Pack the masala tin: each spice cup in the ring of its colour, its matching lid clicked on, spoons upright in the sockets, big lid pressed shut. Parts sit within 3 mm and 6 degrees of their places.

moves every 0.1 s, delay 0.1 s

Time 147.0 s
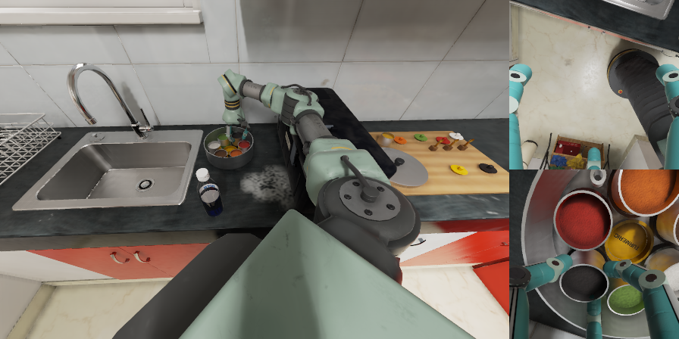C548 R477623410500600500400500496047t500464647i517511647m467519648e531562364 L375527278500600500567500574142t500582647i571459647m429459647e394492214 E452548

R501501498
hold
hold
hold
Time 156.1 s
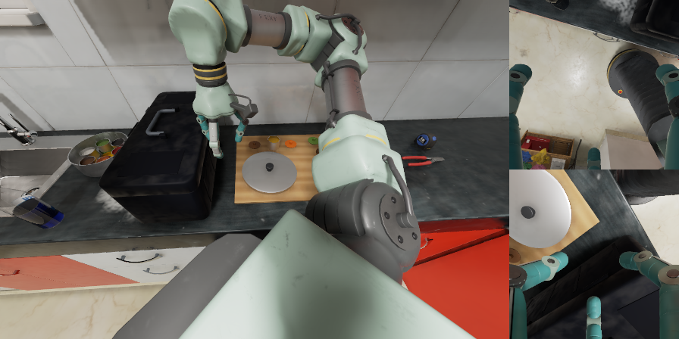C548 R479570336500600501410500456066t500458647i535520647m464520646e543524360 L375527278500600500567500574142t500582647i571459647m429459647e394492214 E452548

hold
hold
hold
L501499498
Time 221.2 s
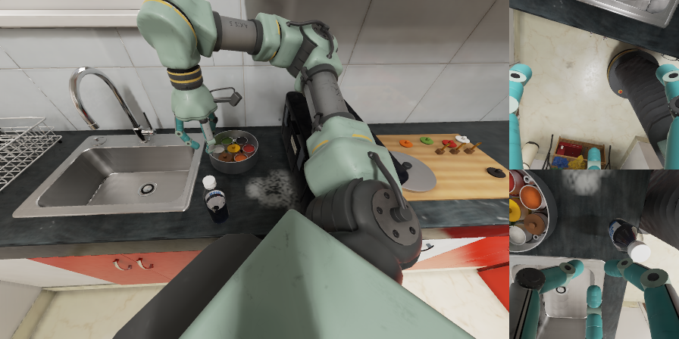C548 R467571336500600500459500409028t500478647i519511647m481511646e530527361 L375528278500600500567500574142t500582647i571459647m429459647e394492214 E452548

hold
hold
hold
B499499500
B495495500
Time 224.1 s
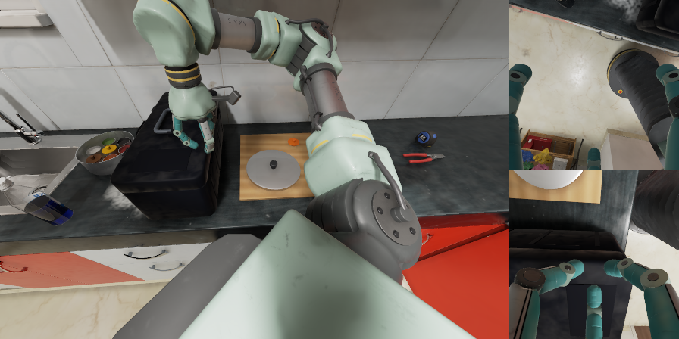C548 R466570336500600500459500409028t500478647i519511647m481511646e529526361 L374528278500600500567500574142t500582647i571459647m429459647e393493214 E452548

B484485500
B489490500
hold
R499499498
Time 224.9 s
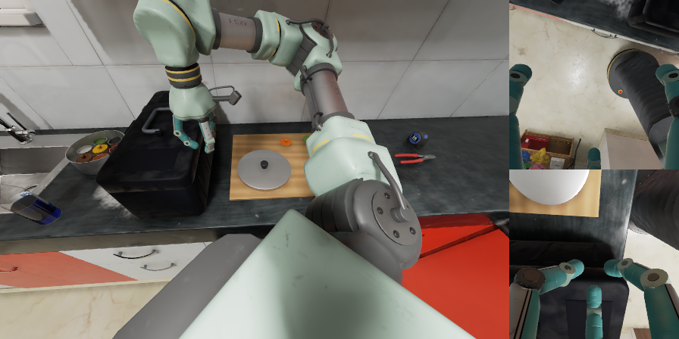C548 R467570336500600500459500409028t500478647i519511647m481511646e531527361 L375528278500600500567500574142t500582647i571459647m429459647e394492214 E452548

hold
hold
hold
R508506507
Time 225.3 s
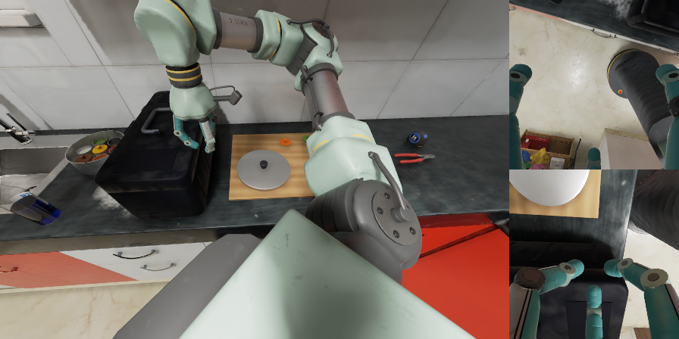C548 R467570336500600500459500409028t500478647i519511647m481511646e530527361 L375528278500600500567500574142t500582647i571459647m429459647e394492214 E452548

R517513517500499500500 L501499498
R529522529
R537528538500498500500
R543532544500498500500
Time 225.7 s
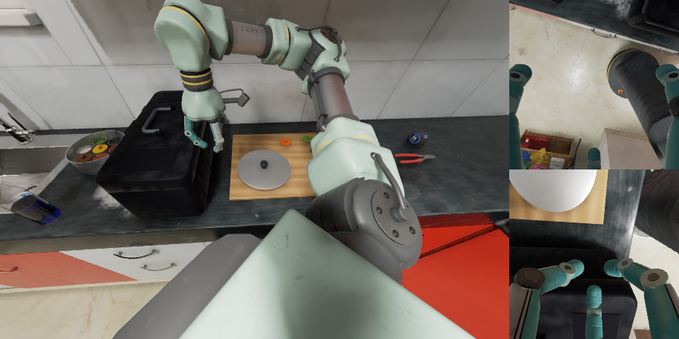C548 R474576343500600500460500408028t500478647i519511647m481511646e540531362 L375528278500600500567500574142t500582647i571459647m429459647e394492214 E452548

R545533547500497500500
R546532548
R546529549501497500500
R548526549
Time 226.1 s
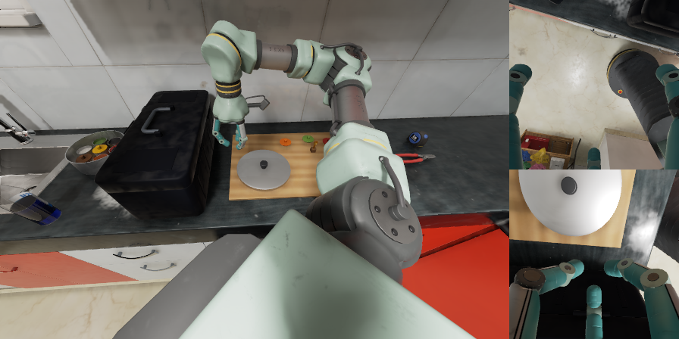C548 R487586358500600499463499407028t500478647i519511647m481511646e557538360 L375528278500600500567500574142t500582647i571459647m429459647e394492213 E452548

R549523550501497500500
R549522551
R549520552501497500500 L500499498
R549520552
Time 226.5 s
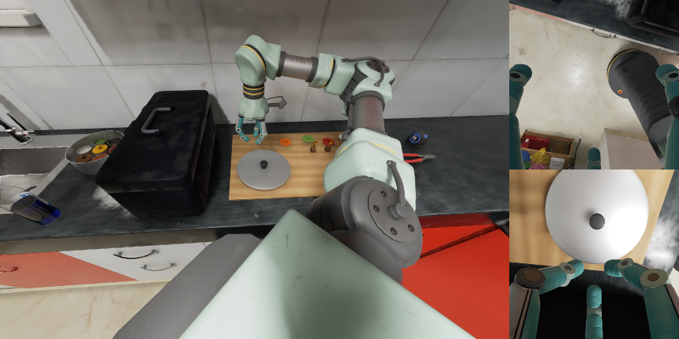C548 R502594374499600500465499406028t500478647i519511647m481511646e570544356 L375528278500600500567500574142t500582647i571459647m429459647e394492214 E452548

R549519552501497499500
R550520551
R550520551500497499500
R550519551
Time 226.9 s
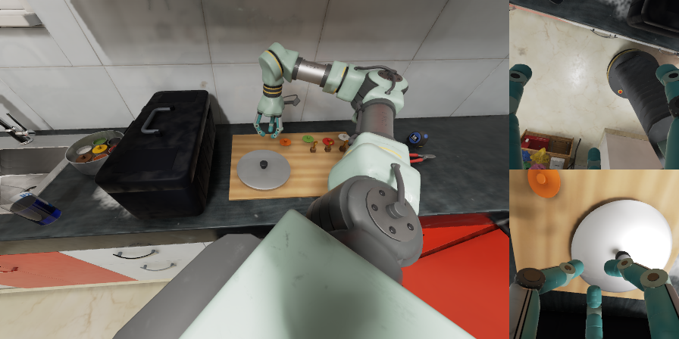C548 R517600391500600499468499405028t500478647i519511647m481511646e576547353 L375528278500600500567500574142t500582647i571459647m429459647e394492214 E452548

R549520551501497500500
R546525548
R542531543501498500500
R530533531
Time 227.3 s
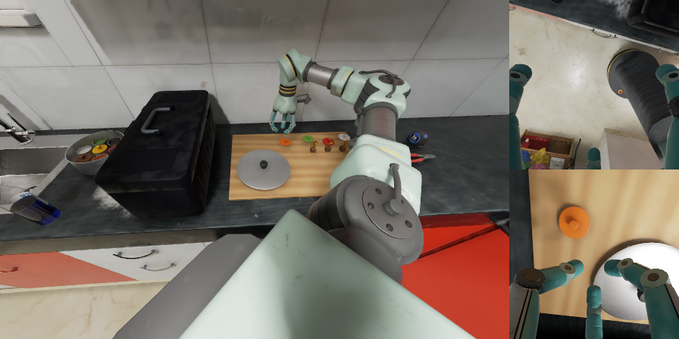C548 R531608407500600499471499404028t500478647i519511647m481511646e577550353 L375528278500600500567500574142t500582647i571459647m429459647e393492213 E452548

R519532518e491504504
R508522508
hold
R501503499
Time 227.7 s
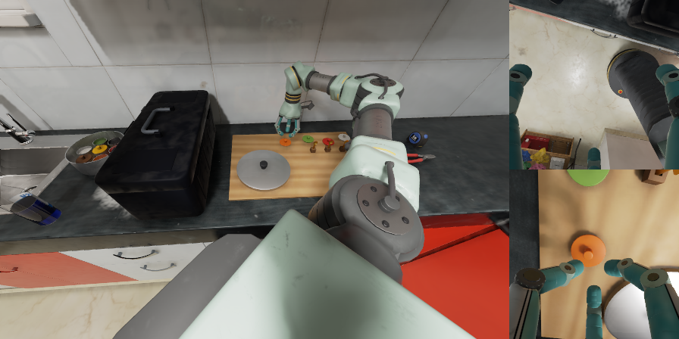C548 R536617412500600499471499404028t500478647i519511647m481511646e576551353 L374528278500600500567500574142t500582647i571459647m429459647e393493213 E452548

hold
hold
hold
R501504503t500501499m501500500
R502511507
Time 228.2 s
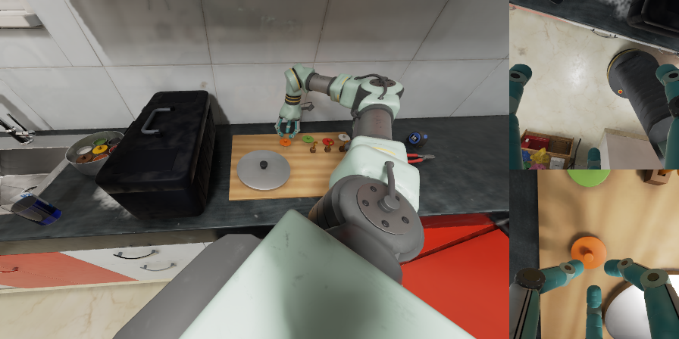C548 R536618412500600500471500404028t500478647i519511647m481511646e576551353 L375528278500600500567500574142t500582647i571459647m429459647e393493213 E452548

R502520507
R501526504
R501525501
R500520499
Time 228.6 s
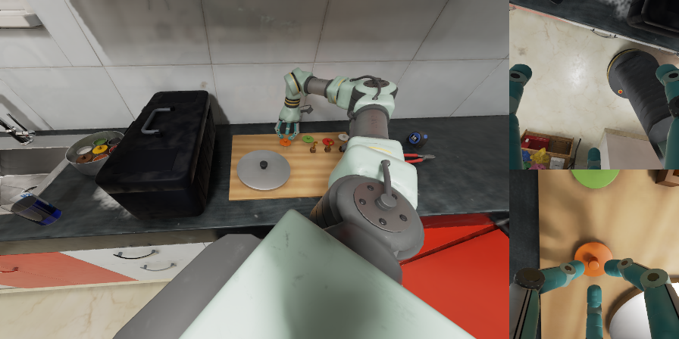C548 R537624414500600499471499404027t500479646i519511647m482511646e573553355 L374528278500600500567500574142t500582647i571459647m429459647e393493213 E452548

R501512498
hold
hold
hold
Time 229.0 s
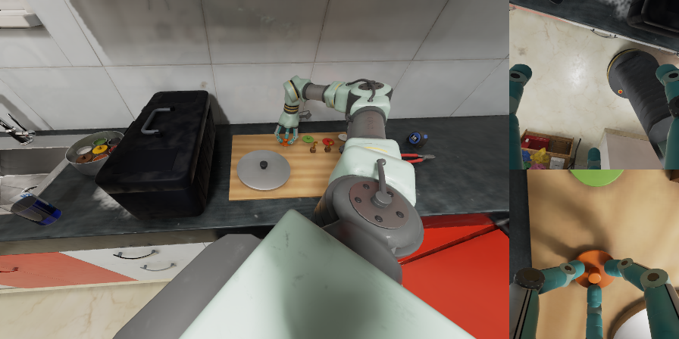C548 R537629414500600500471500404027t500479646i519511647m482511646e573554355 L375528278500600500567500574142t500582647i571459647m429459647e393493213 E452548

hold
Rt500503500i496497499m503498500
Rt500504500i495497499
Ri495497500m504498501
Rt500504500i496498500m504498500
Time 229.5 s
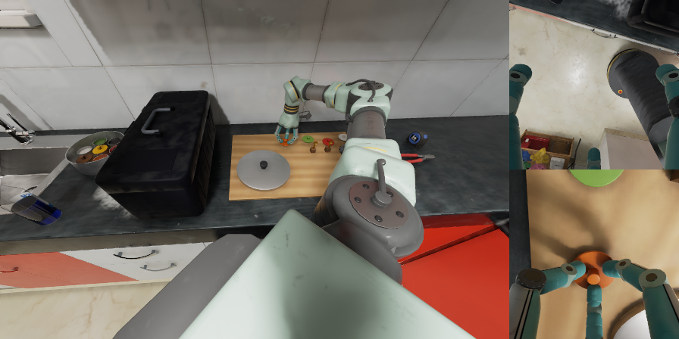C548 R537629414500600500471500404020t500482646i515508646m484510646e573554355 L375528278500600500567500574142t500582647i571459647m429459647e393493213 E452548

Rt500504500i497498500m504497500
Rt500502501i499500500m502499500
Rt500506497i490495495m509494495
Rt500511494i484491491m515491491
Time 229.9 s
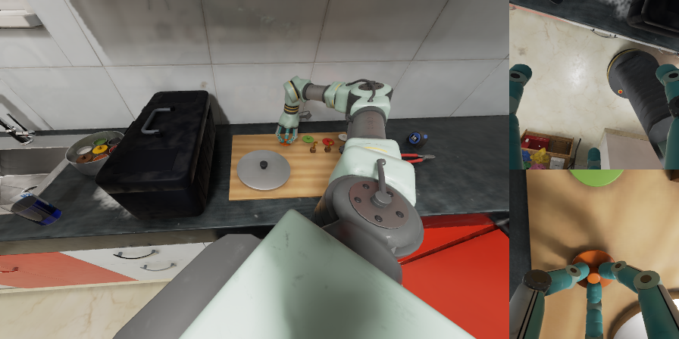C548 R537629414500600500471500404014t500485647i513507647m487508647e573554355 L375528278500600500567500574142t500582647i571459647m429459647e393493213 E452548

R500496498i485491491
R499484498t500509495i487492492m512493493
R499468498i488492493m512494493
R499449498t500508496
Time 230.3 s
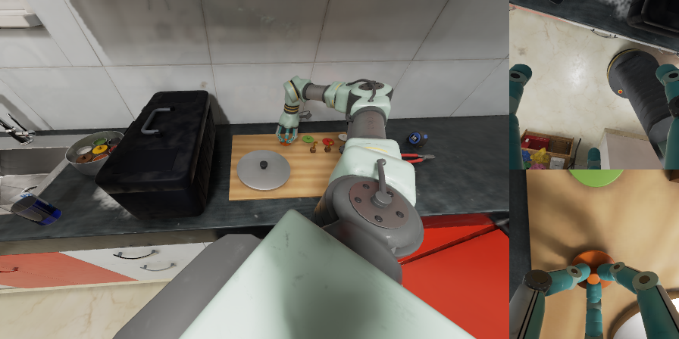C548 R537627414500600500471500404010t500486645i511506646m489506646e573553354 L375528278500600500567500574142t500582647i571459647m429459647e393493213 E452548

R497437495
R486438483500497500500
R474447470500494500500t500511495i486491491m514493492
R461460457500491499500t500512493i484490489m516492490
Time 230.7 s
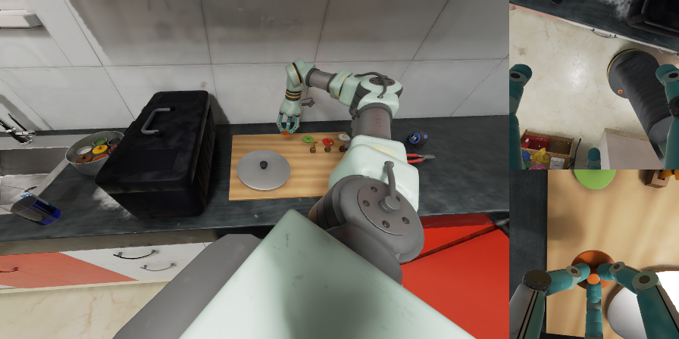C548 R534610412500600500472500404010t500486645i511506646m489506645e576549353 L374528278500600500567500574142t500582647i571459647m429459647e393493213 E452548

R454470449500490499500t500513493i483489488m517491489
R451476445500489500500
R450479443500489500500t500514493i482489488e490490504
R450480443500489500500t500514492m518490488
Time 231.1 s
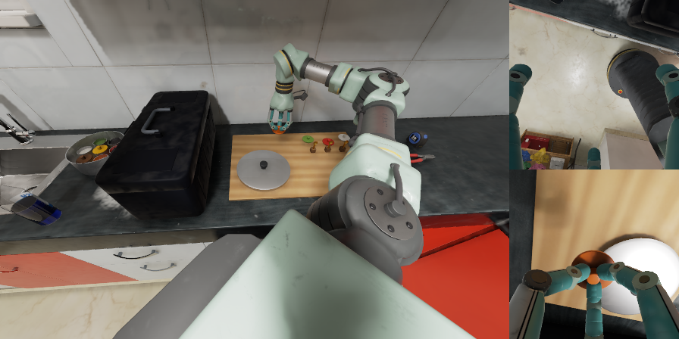C548 R521600397500600501483501401010t500486645i511506645m489506645e576547353 L374528278500600500567500574142t500582647i571459647m429459647e393493213 E452548

R449480443499489500500
R450480442499489500500
R449480442499489500500i481488487
R450480443499489500500
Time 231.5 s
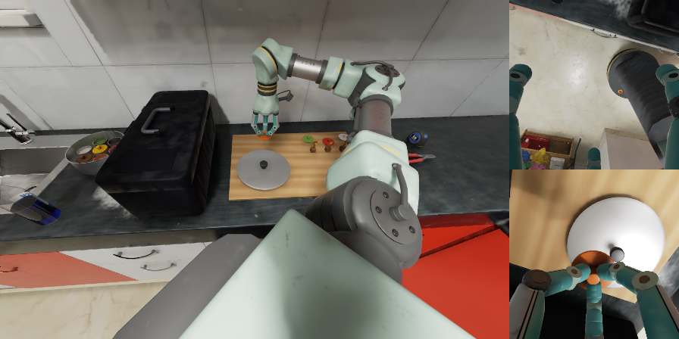C548 R505594380500600501495501400009t500486645i511506645m489506645e569543356 L375528278500600500567500574142t500582647i571459647m429459647e393492214 E452548

R450480443499488500500
R451477444499488500500
R451473444500488501500e451479511
R453468446500489501500e448475508
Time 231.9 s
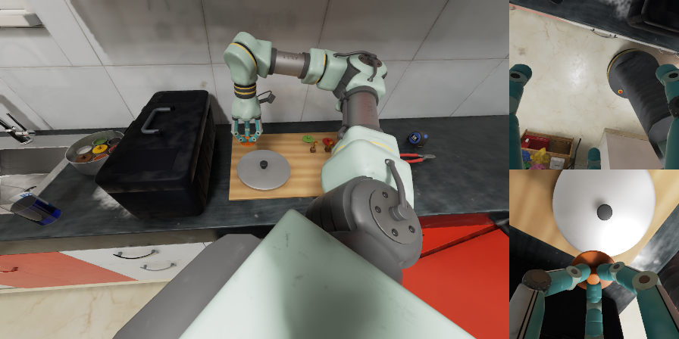C548 R489588363501600500507500400009t500486645i511506645m489506645e557538360 L375528278500600500567500574142t500582647i571459647m429459647e394492214 E452548

R454463448500489501500e446472505
R456459450499490500500e444471502
R458458452499490500500e444470498
R464463458500491500500
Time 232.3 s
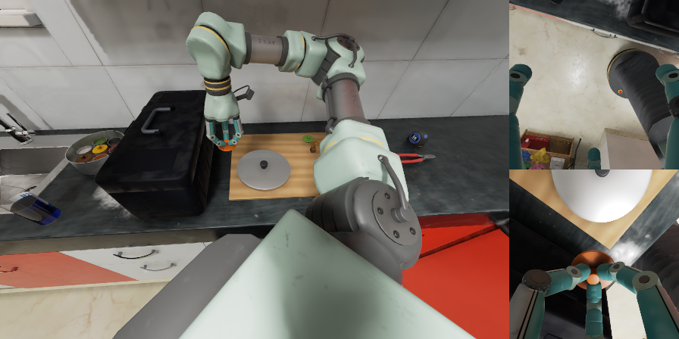C548 R475577347500600500519500402009t500486645i511506645m489506645e540529361 L375528278500600500567500574142t500582647i571459647m429459647e394492214 E452548

R472471467500493500500
R483481478500495500500
hold
hold
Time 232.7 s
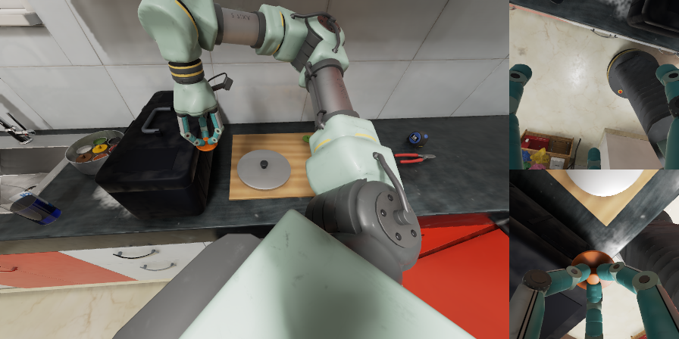C548 R466569338501600501526500403009t500486645i511506645m489506645e531523360 L375528278500600500567500574142t500582647i571459647m429459647e394492214 E452548

R500497498
hold
hold
hold
